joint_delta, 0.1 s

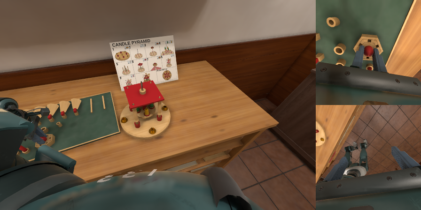R joints -16 142 42 83 -40 107 -151, 387 -286 535, 0 0 -100, 0 -100 0, 110. L joints 89 117 -118 97 -93 62 -67, 168 619 42, 0 0 -100, -74 -67 1, 22. Torso joints 447. Base. Head 23 46. Camera 104 31 556, 64 27 -72, 39 -92 0

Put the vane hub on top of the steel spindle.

L497504511505500509500490 B500500500 E499500
